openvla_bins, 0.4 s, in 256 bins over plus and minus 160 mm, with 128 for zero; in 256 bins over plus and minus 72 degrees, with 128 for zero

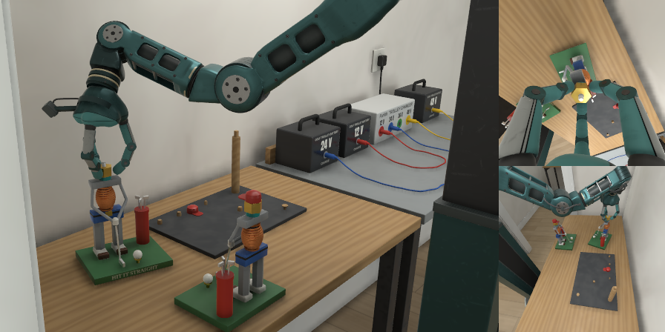R -282 3 1172, -3 94 34, 29 -32 90, 29, tips 0 -23 152, 20 11 152, -20 12 152. Camera 606, 2 -94 -34

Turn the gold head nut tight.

128 128 128 128 125 126 17 128 132 126 121 124 124 135 124 125
